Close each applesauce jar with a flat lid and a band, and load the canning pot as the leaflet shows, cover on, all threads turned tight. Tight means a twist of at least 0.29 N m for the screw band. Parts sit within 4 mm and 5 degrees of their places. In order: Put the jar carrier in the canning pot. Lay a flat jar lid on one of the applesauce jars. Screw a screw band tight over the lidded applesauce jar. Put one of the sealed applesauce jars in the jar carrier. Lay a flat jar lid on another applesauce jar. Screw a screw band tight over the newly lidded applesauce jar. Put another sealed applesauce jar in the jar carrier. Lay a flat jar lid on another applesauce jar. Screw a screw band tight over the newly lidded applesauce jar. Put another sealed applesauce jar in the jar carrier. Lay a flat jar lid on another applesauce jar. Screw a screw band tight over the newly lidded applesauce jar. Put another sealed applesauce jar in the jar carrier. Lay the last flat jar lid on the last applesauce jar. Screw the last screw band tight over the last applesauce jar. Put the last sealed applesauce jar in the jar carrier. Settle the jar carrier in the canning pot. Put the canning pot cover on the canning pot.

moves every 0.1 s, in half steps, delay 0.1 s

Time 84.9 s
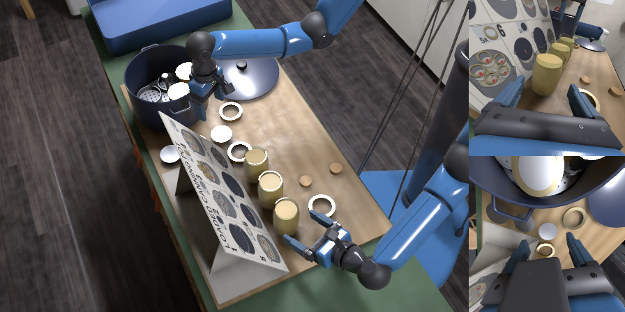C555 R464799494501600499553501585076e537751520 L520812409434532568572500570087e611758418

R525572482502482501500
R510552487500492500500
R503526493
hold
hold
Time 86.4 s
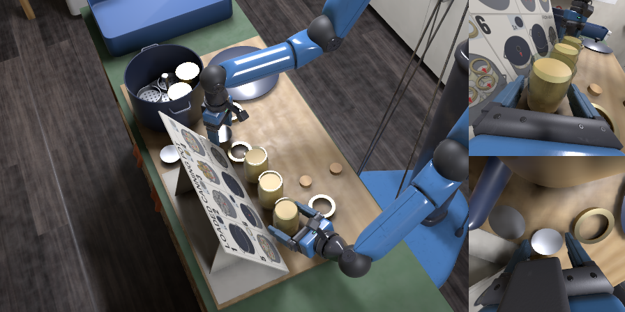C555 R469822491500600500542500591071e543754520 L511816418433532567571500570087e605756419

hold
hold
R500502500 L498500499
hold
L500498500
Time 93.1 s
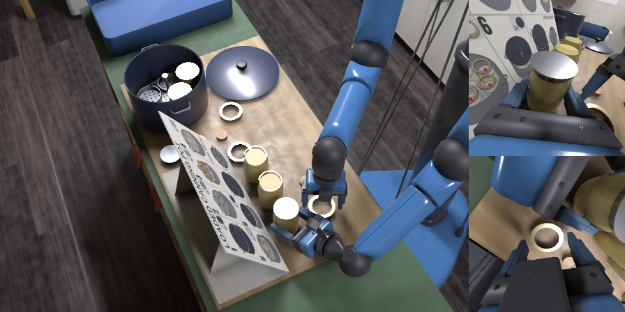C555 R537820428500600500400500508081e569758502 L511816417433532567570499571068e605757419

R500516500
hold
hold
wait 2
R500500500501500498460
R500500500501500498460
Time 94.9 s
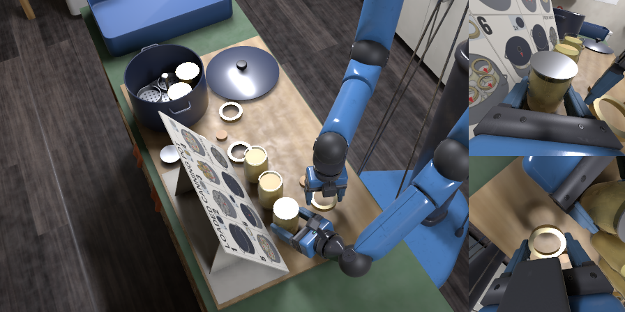C555 R538815431500600502401500484070e569758503 L511816417433532567570499571068e605757419

R491448496503424497500
R485452489501424498500
R480456485501424498500
R477460482501424498500
R476464479501424498500
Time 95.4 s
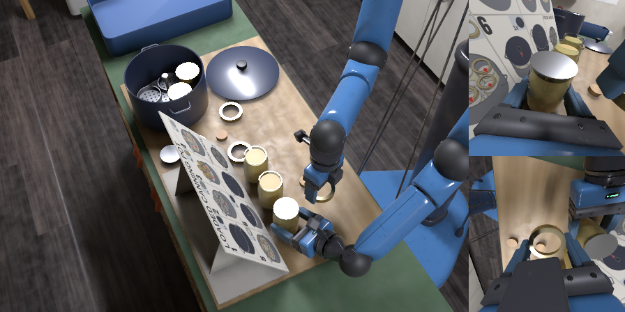C555 R534801429500600504437503422070e567756499 L511816417433532567570499571068e605757419

R471470477499424497500
R468476478497424497500
R466484479497422497500
R463490480499422497500
R462496482496424498500
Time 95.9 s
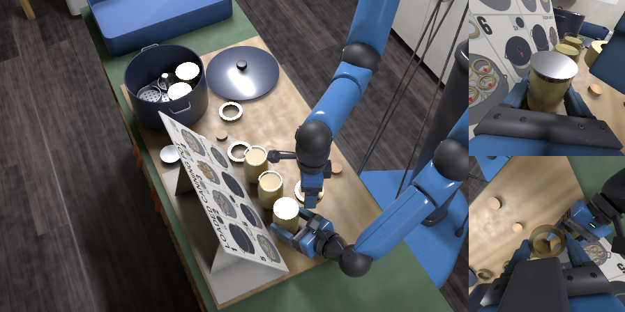C555 R526795422501600503507503400070e561751492 L511816417433532567570499571068e605757419

R464500482496428498500
R469504487498436499500
R471506486497450501500
R479506489497468503500
R489502495
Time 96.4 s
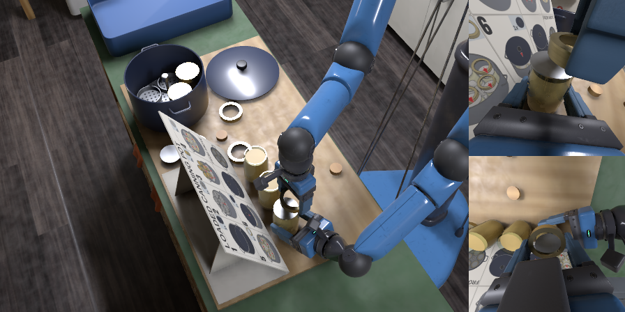C555 R517796418501600501561500421070e556746487 L511816417433532567570499571068e605757419

hold
hold
hold
R488502493491500492500
R475504487482498486500
R478512491484500487500
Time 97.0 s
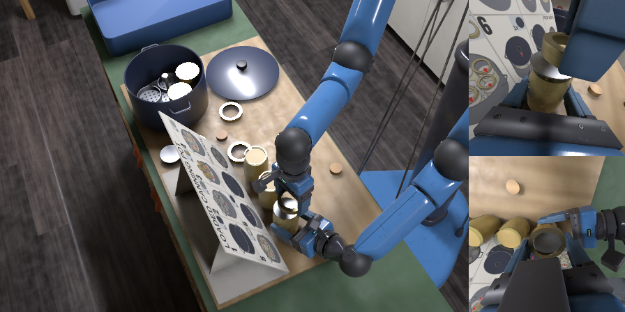C555 R515796417502600498563497423070e554746487 L511816417433532567570500571068e605757419

R491520496490500493500
R500516496496500498500
R504506495502500501500
R504504495509500508500
R501508498516500513500
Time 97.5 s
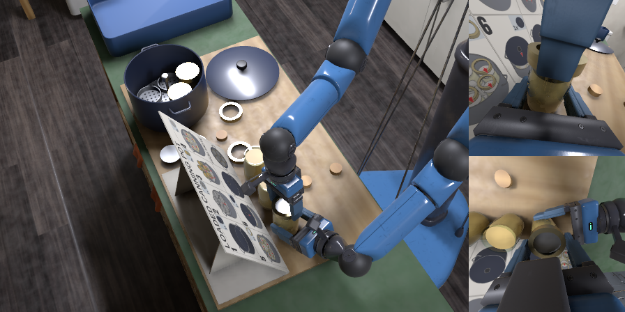C555 R513799415508599490563487423070e552745488 L511816417433532567570499571068e605757419

R500512500513500510500
R500514504507500505500
hold
R501506503500500500500
hold
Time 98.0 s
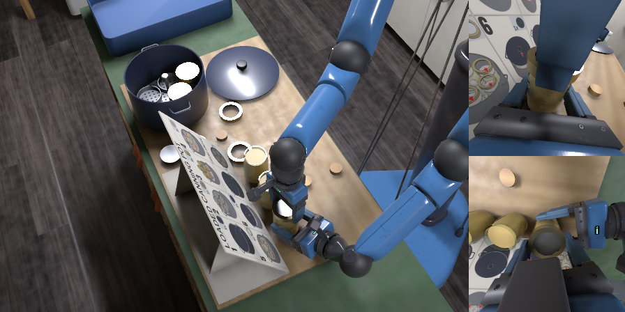C555 R513801415500600500564500423070e553743484 L511816417433532567570500571068e605756419

hold
R501506503500544500500
R501508503501588498500
R499508502501602498500
R501508503500602500500
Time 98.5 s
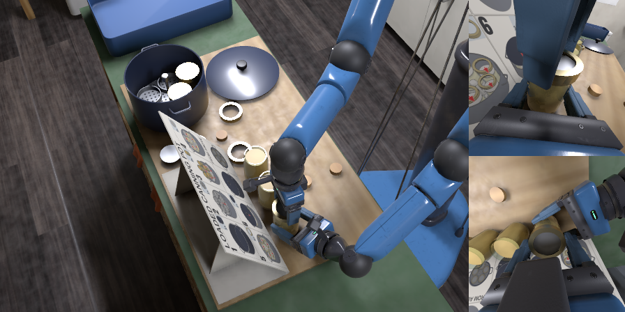C555 R513801415500600500526500404070e553743484 L511816417433532567570500571068e605756419

R501508503500602500500
R499508502501604498500
R499508502501604498500
R501508503500604500500
R501508503500604500500
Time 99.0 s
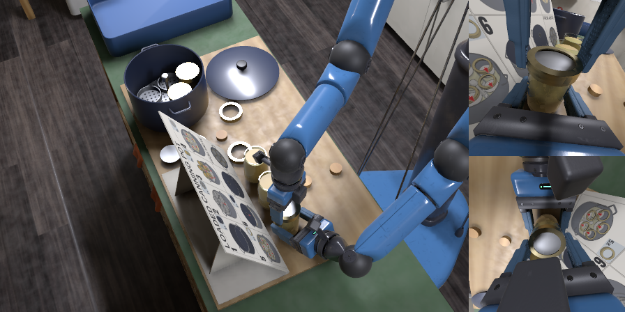C555 R513802415500600500435500424070e553743484 L511816417433532567570499571068e605756419

R499506502500604500500
R499506502500604500500
R499506502500604500500
R499506502500602500500
R499506502500602500500
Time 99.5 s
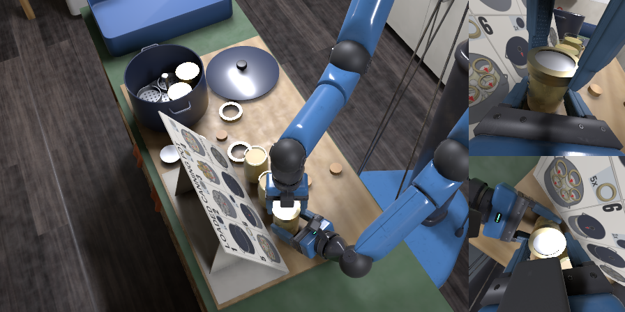C555 R513802415500600500401500512070e553743484 L511816417433532567570500571068e605756419

R499506502500604500500
R499506502500604500500
R499506502500604500500
R499506502500604500500
R499506502500604500500
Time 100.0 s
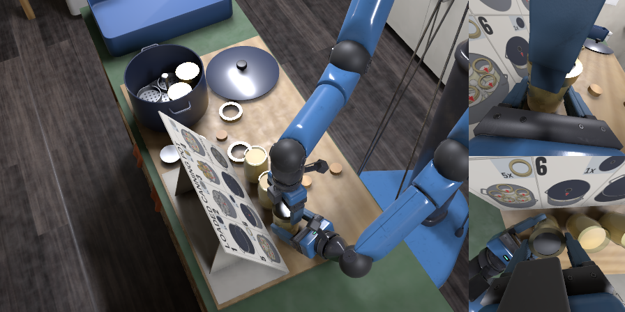C555 R513802415500600500455500589070e553743484 L511816417433532567570500571068e605756419

R499506502500604500500
R499506502500604500500
R499506502500604500500
R499506502500604500500
R499506502500604500500
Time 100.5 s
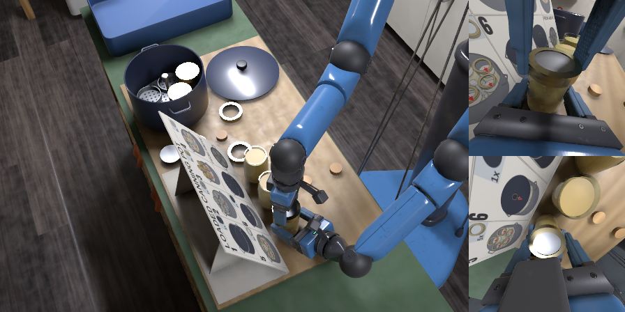C555 R513802415500600500550500587070e553743484 L511816417433532567570500571068e605756419

R499506502500602500500
R499506502500602500500
R499506502500604500500
R499506502500598500500
R499506502500560500500
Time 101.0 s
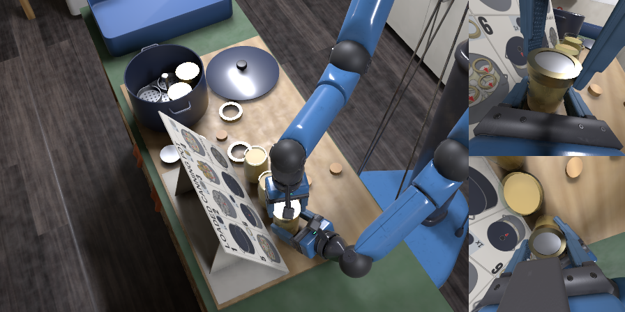C555 R513802415500600500600500508070e553743484 L511816417433532567570500571068e605756419

R499506502500522500500
hold
hold
R500500500
hold
hold
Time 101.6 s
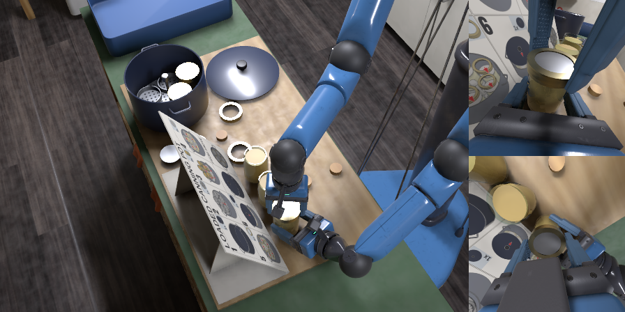C555 R513802415500600500600500490070e553743484 L511816417433532567570500571068e605756419

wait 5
R500500500500500500510
R500500500500500500508
hold
hold
hold
R499500502500474500500
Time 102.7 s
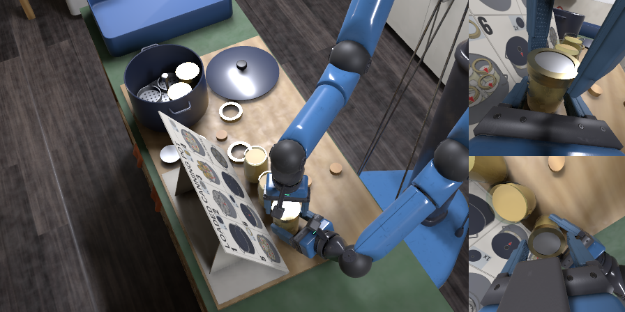C555 R513803415500600500600500490078e553743484 L511816417433532567570500571068e605757419

R498504504500434500500
R500506504500412500500
R501502503500406500500
R500500500498404499500
R498500499498404499500
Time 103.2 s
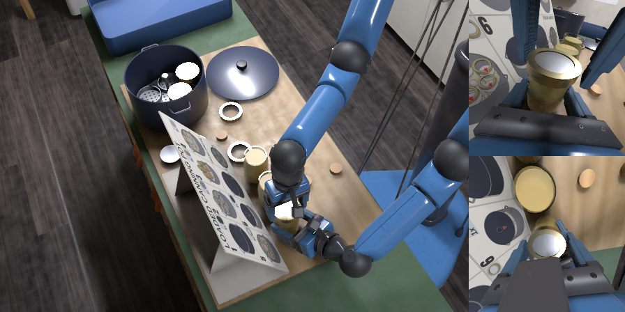C555 R513803416500600500588500548078e553743484 L511816417433532567570500571068e605757419

R500500500500404500500
R500498500500404500500
R500498500500404500500
R499500502500404500500
R499500502500404500500
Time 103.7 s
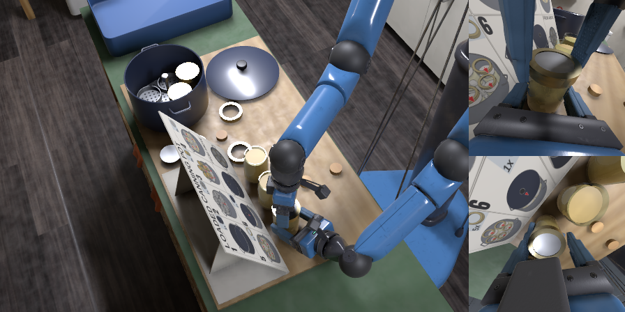C555 R513803415501600500514500599078e553743484 L511816417433532567570500571068e605757419

R500500500500406500500
R500500500500430500500
R500500500500470500500
R499498502500494500500
hold
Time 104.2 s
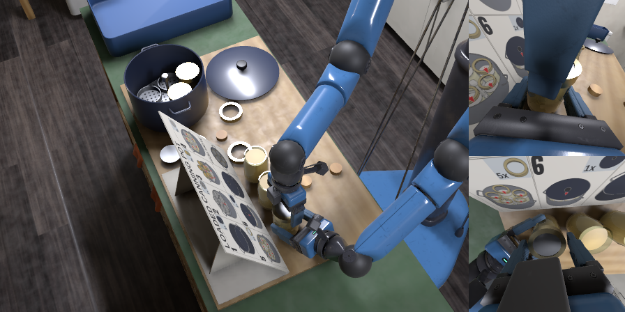C555 R513803415501600500448500585078e553743484 L511816417433532567570500571068e605757419

R500500500
hold
R500500500500500500460
R500500500500500500460
R500500500500500500460
hold
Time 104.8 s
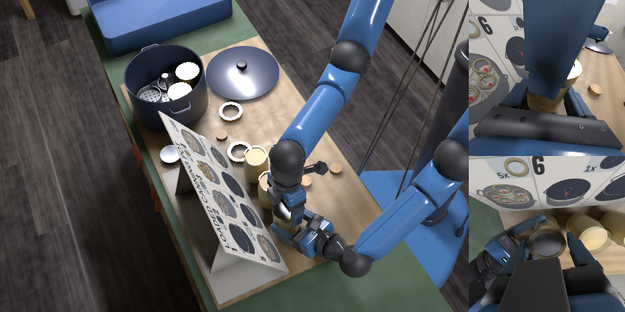C555 R513803415501600500448500585078e553743484 L511816417433532567570500571068e605757419

R499498502500500500460
R499498502500500500490
R499498502500510500490
R500498500500542500490
R500500500500574500500
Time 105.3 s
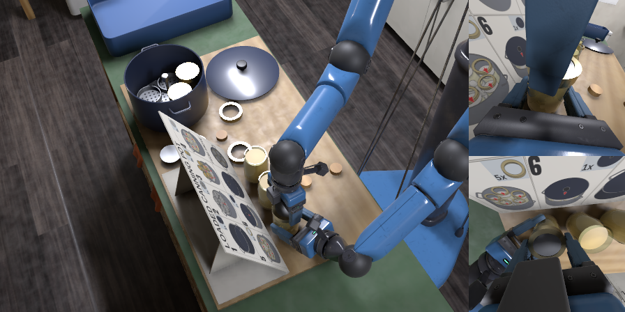C555 R513803415501600500454500589069e553743484 L511816417433532567571500571068e605757419

R500500500500588500500
R500500500500592500500
R500500500500592500500
R500500500500586500500
R500500500500572500500
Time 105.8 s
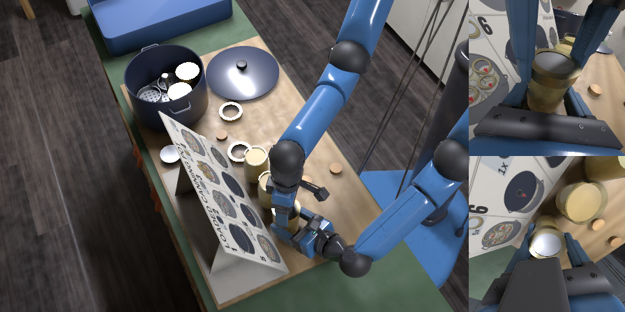C555 R513804415501600500535500594070e553743484 L511816417433532567571499571068e605756419

R500500500500490500490 L500500500500500500500
R500500500500462500490
R502500501500486500490
hold
hold
R502498501500510500500
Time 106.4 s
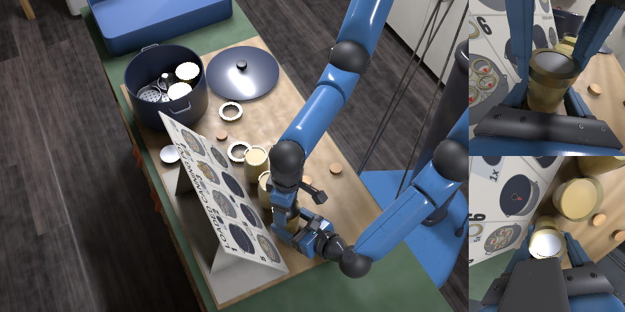C555 R513804415501600500538499592070e553743484 L511816417433532567571500570068e605756419

R502498501500518500500
R498498499500516500500
hold
R500500500 L498500499500494500500
hold
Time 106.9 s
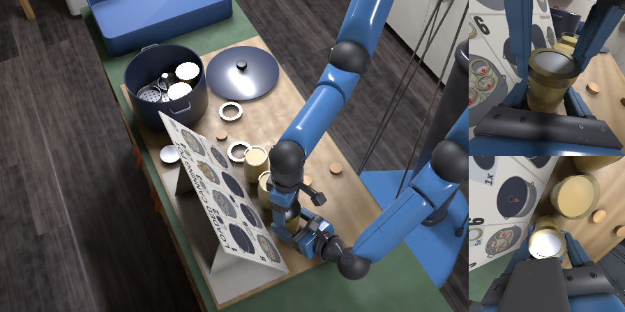C555 R513804415501600501544499590070e553743484 L511816417435532569573499568068e604755417

L498500499500494500518
hold
hold
hold
hold
